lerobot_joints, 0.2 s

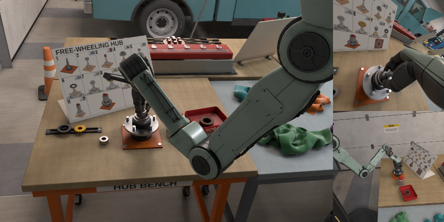R joints -5 18 103 -35 -103 54, 626 -62 129, 0 0 -100, 45 -89 0, 23, tips 19 33 148, 32 75 151, 8 74 149, -13 51 68. Torso joints 691. Camera -103 557 774, 58 -59 -56, -68 -73 7
{"j1.pos": -4.7, "j2.pos": 18.3, "j3.pos": 103.4, "j4.pos": -34.9, "j5.pos": -103.0, "j6.pos": 54.2, "grip.pos": 20, "thumb_x.pos": 18.6, "thumb_y.pos": 33.0, "thumb_z.pos": 148.5, "index_x.pos": 31.9, "index_y.pos": 75.1, "index_z.pos": 150.8, "middle_x.pos": 7.8, "middle_y.pos": 74.2, "middle_z.pos": 149.2, "ring_x.pos": -13.4, "ring_y.pos": 50.7, "ring_z.pos": 67.5, "t1.pos": 690.9}

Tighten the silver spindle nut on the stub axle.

{"j1.pos": -6.0, "j2.pos": 21.9, "j3.pos": 98.0, "j4.pos": -39.1, "j5.pos": -109.1, "j6.pos": 65.2, "grip.pos": 7, "thumb_x.pos": 19.7, "thumb_y.pos": 38.5, "thumb_z.pos": 147.5, "index_x.pos": 30.9, "index_y.pos": 71.6, "index_z.pos": 149.8, "middle_x.pos": 7.8, "middle_y.pos": 72.1, "middle_z.pos": 148.7, "ring_x.pos": -13.4, "ring_y.pos": 51.7, "ring_z.pos": 67.5, "t1.pos": 690.8}
